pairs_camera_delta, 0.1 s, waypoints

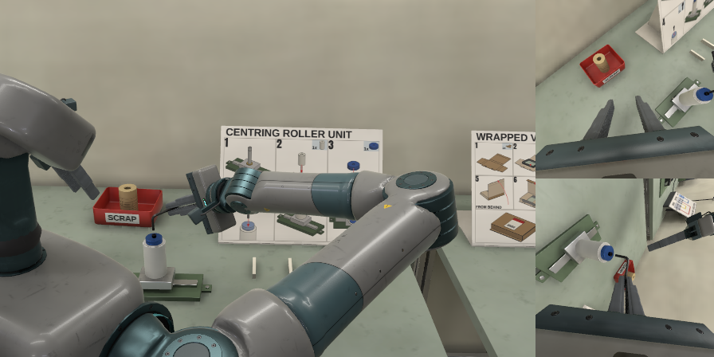R -203 64 1276, -65 16 75, -32 -94 -8, 4. L -421 24 1347, 25 62 74, 82 27 -50, 50. Base. Camera 1625, 3 -90 -43

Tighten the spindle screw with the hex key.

R: position x=+2 y=+13 z=+2 rotation rx=+0.0 ry=+0.0 rz=+0.1 grip=-4 | L: position x=+1 y=+1 z=+1 rotation rx=+0.0 ry=+0.2 rz=+0.0 | base forward=+0 left=+0 turn_left=+0.0
